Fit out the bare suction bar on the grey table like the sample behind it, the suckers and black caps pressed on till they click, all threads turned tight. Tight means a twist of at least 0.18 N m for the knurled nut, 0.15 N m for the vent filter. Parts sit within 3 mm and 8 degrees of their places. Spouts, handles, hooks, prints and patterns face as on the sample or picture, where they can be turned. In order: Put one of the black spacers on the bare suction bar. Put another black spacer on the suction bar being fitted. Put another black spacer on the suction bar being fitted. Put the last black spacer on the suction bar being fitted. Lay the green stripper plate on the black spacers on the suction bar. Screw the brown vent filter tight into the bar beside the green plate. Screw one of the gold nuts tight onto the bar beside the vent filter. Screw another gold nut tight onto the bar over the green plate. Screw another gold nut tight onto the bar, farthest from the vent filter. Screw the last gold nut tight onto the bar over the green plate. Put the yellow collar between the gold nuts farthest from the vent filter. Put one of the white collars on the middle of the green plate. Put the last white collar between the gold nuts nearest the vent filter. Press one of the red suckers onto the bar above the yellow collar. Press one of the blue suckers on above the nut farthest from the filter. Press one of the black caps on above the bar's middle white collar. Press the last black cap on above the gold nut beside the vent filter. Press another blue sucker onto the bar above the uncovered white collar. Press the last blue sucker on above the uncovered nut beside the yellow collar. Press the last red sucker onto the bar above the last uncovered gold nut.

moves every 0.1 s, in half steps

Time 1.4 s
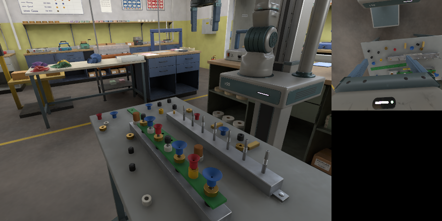C524 R534502439501600500547500412110e608419479

hold
B505500506
B516500521
B530501541
R497502495 B540502556
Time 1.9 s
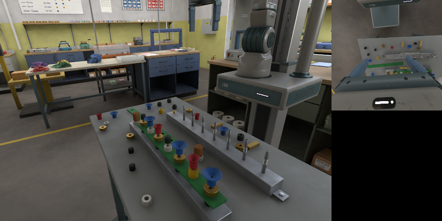C524 R531502429500600500553499415110e603419475

B542502559
B537502549
B524501531
R501498503
R500498504
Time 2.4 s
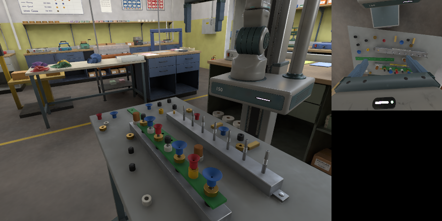C524 R527502411501600500563500423110e592419465

hold
hold
hold
R502500501
hold
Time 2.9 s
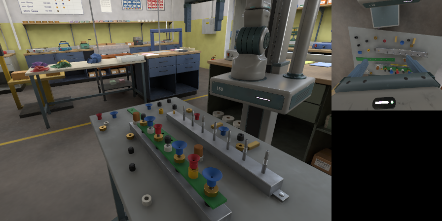C524 R527502412501600500563500422110e592419465

hold
R499508502
R496518507500502500500
R488544519500506500500
R482566531500512500460
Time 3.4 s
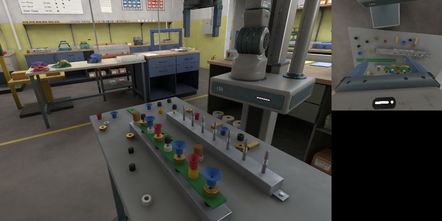C524 R526508414501600500561500421110e591419464

R472586546500518500460
R464592558500522500460
R458594568500524500464
R455594574500526500500
R454594575500528500500
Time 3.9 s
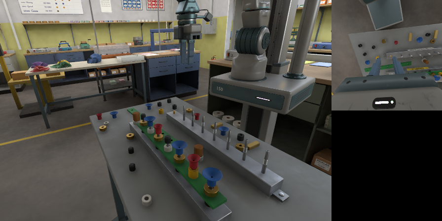C524 R516532430501600500543499410034e581419457

R455594574500528500500
R458594568501526503500
R462594561501522503500
R472594546500518500500
R481594533500512500500
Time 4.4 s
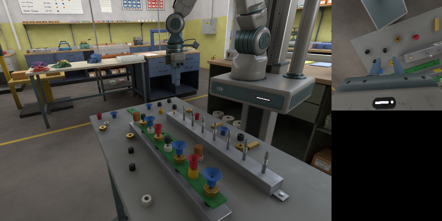C524 R507554444501600499526499403034e560425448

R491588518
R496578507501502503500
R499554502
R500532500500500500500
hold
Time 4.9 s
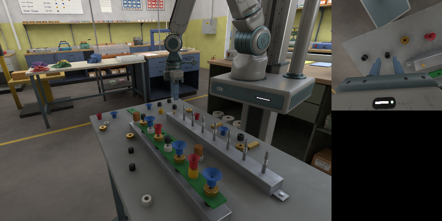C524 R506571447500600500523500403034e544433445

hold
hold
hold
hold
R499510497
R499522497500502500500
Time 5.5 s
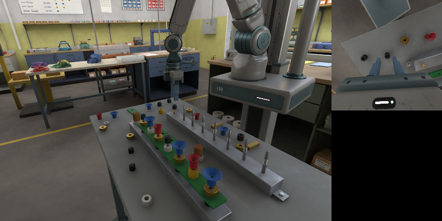C524 R506572447500600500523500403034e543434445

R499534497
R499540497
R499538497
R499530497
R500518500
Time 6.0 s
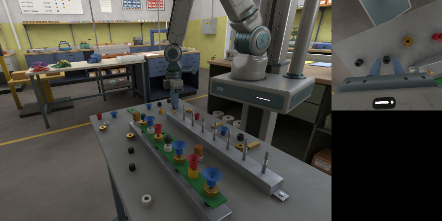C524 R505580446501600500522500403034e535439445

R500508500
hold
hold
R500500500500500500482
hold
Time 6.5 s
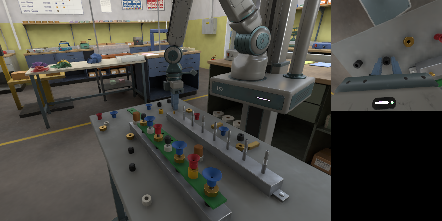C524 R505582446500600500522500403025e534440445

hold
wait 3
R503484495
R506464485
R515428454
R526402419
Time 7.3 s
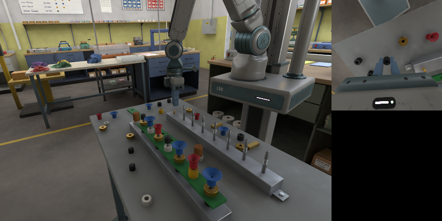C524 R506577444500600500522500403019e542435442

R535390388
R544398372500500500500
R545432365
R544466363
R544490363
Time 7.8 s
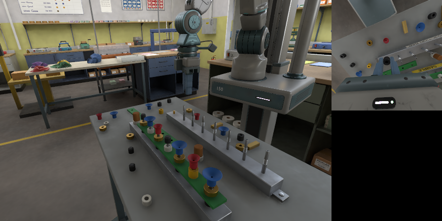C524 R516554414500600500522500403019e566427434

R544496363
R546500364
R546500364
R546502364
R544500367
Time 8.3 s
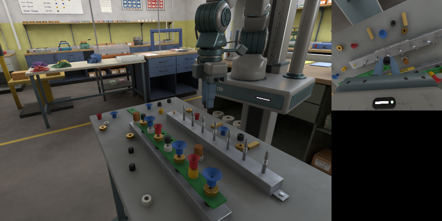C524 R527553380500600500522500403019e571432419

R539500381
R533500402
R520504439
R508506471
R502506492
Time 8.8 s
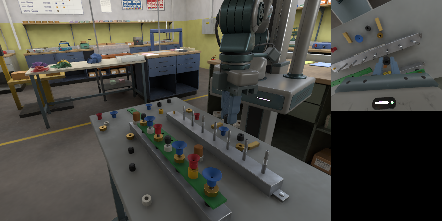C524 R535554355500600500522500403019e573438408

hold
hold
hold
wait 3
R499498502
hold
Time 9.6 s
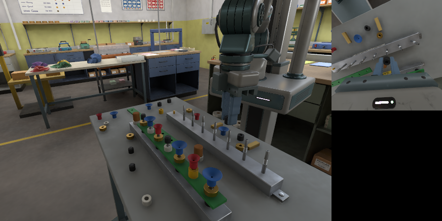C524 R535554355500600500522500403019e573438408

hold
hold
R504506502
R506512501
R508518502
R506520501
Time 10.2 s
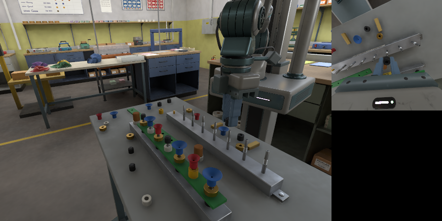C524 R535556355500600500522500403019e573438408

R504520502
R500518500
R500518500
R500522500
R500528500
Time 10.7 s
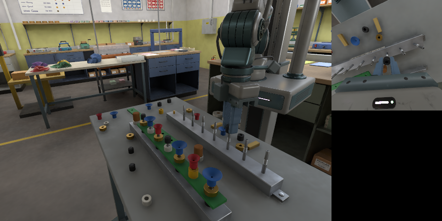C524 R536561355500600500522500403019e572441405

R500532500
R500534500
R500534500
R499534502
R499532502
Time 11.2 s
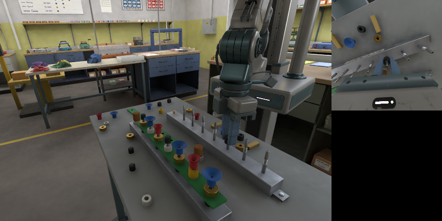C524 R536570355500600500522500403019e570445401

R499526502
R499516502
R499508502
hold
hold
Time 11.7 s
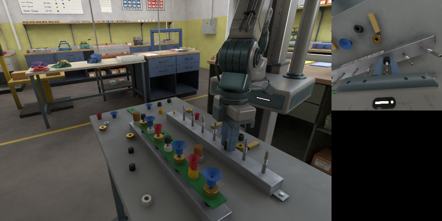C524 R536574355500600500522500403019e569447399

hold
R499498502500500500510
hold
hold
hold
R501492498
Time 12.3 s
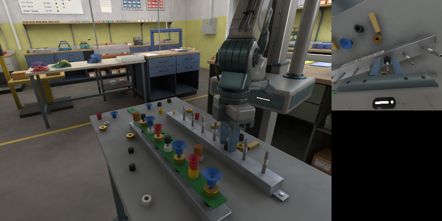C524 R536574355500600500522500403029e569447399

R500478500
R500454500
R502430501
R509428509500488500504
R522450527500470500500
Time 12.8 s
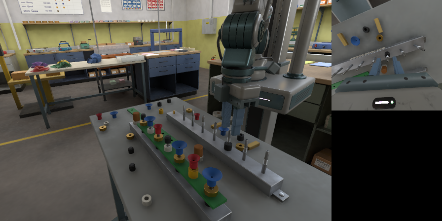C524 R537560356500600500528500404033e572440406

R541484552500442500500
R562510577500414500500
R570534588500404500500
R564556580500410500500
R547558558500434500500
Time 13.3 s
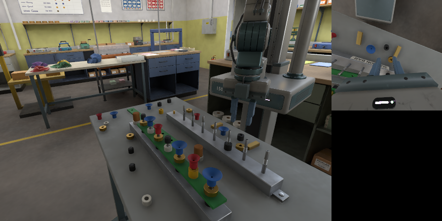C524 R552567375500600499584500445033e572433416

R526544532502462501500
R511522513
R503510504500496500500
hold
hold
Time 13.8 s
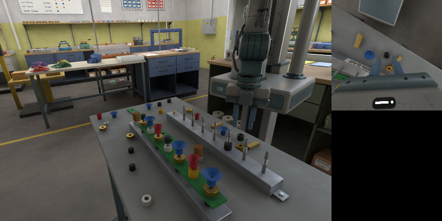C524 R554572377500600499589500455033e571435414

hold
hold
R498510499
R498520499
R500532500
R500538500
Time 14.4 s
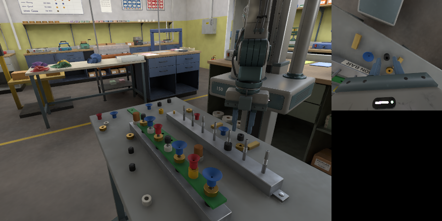C524 R554576377500600500589500455033e569437411

R500538500
R498530499
R499518502
R500508500
R500502500
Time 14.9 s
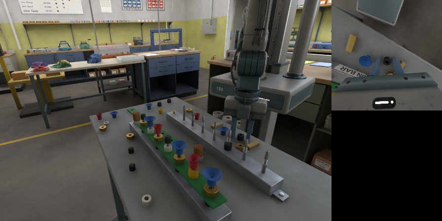C524 R554582377500600499589500455033e567441406

hold
R499500502500500500482
hold
R500500500
hold
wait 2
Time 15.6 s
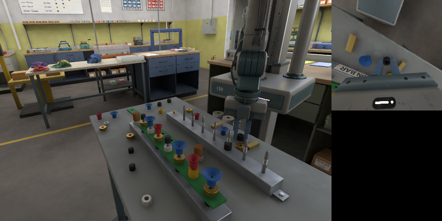C524 R554582377500600500589500455019e567441406

R500486496
R498468486
R494436459
R489410429500498500500
R486396396500496500500
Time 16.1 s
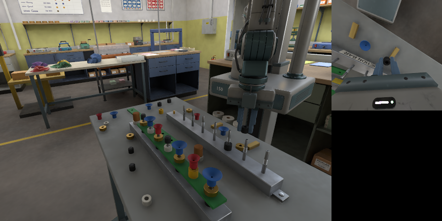C524 R552567367500600499590500456019e571437411

R484400379500494500500
R484426370
R483454372500496500500
R486482387500496500500
R489496409500496500500
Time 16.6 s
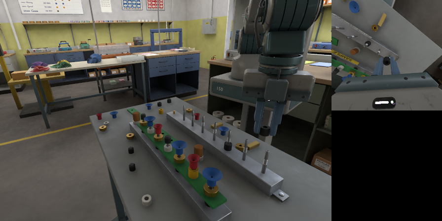C524 R548553336500600500591500459019e572441404

R494504445
R498508474
R499506493
hold
hold
hold
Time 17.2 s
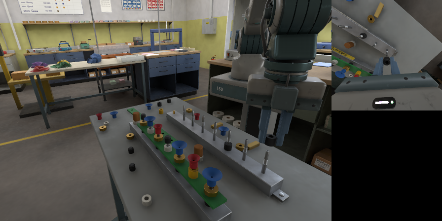C524 R547554331500600500592500460019e571446399

hold
R501506503
R503514504
R504520505
R503520504
R501520503
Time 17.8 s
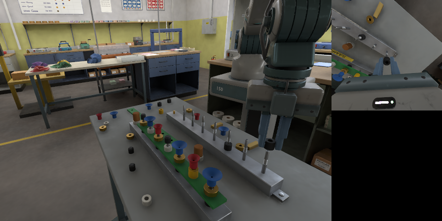C524 R548558332500600500592500460019e570447398

R499518502
R500520500e504510488
R500522500
R502526501
R499530502
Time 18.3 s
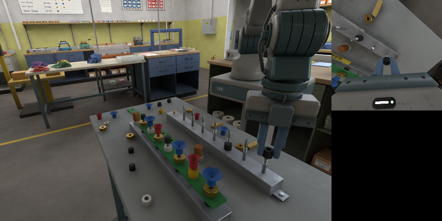C524 R548564332500600500592500460019e571449396

R500534500
R500536500
R500534500
R499532502
R499526502
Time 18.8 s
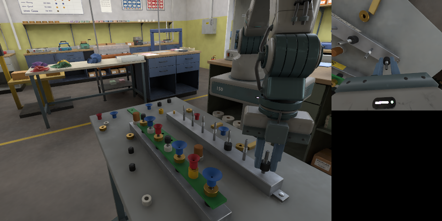C524 R548572332500600500592500460019e569454392

R500516500
hold
R500502500
hold
hold
R500502500500500500510
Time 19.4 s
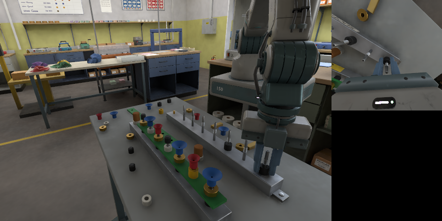C524 R548574332500600500592500460025e569455392

hold
hold
hold
R500490500
R500474500
R499448502
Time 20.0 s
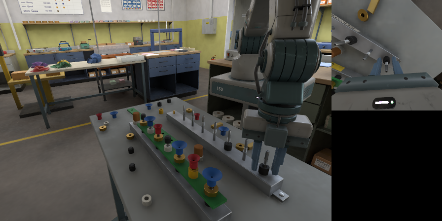C524 R548572332500600500592500460029e569454392

R498422504
R490424520500506500500
R477454544501512498500
R461484576501520498504
R446496605500526500500
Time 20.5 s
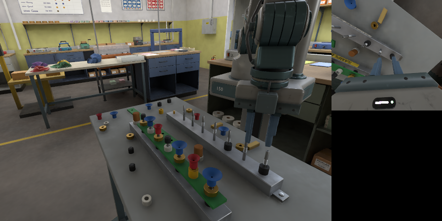C524 R544559340500600500588500453031e569444402

R438498625500532500500
R435500631500534500500
R435500631502532501500
R438500630502532501500
R437500632500532500500
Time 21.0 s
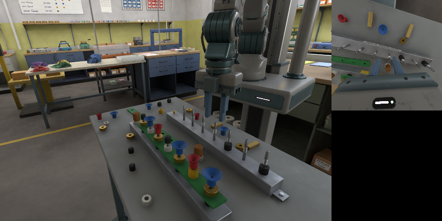C524 R530559369500600500574500432033e565434418

R435500631500534500500
R435500631503534499500
R436500629503534499500
R435500631500532500500
R435500631500532500500
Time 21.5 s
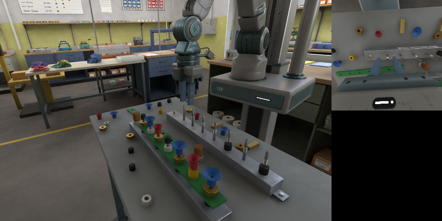C524 R514559402500600500550500414033e558430432

R437500632502532501500
R438500630502534501500
R436504629502534501500
R435512631500534500500e452514532
R439532622500530500500e438526529
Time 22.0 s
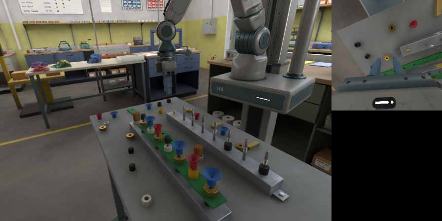C524 R498560436500600500523500403033e549431443

R447556608500528500500
R461562579502520501500
R477548544502512501500
R492526516
R500510504
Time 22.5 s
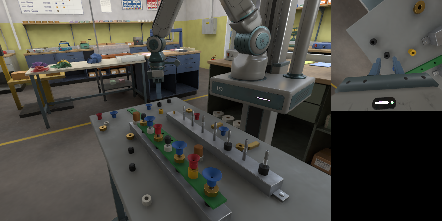C524 R488571457500600500505500400033e534439448

hold
hold
hold
hold
R498510499
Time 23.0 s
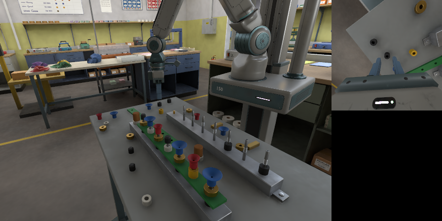C524 R488572457500600500505500400033e534439448

R499520497
R501532498
R501536498
R500534500
R501528498
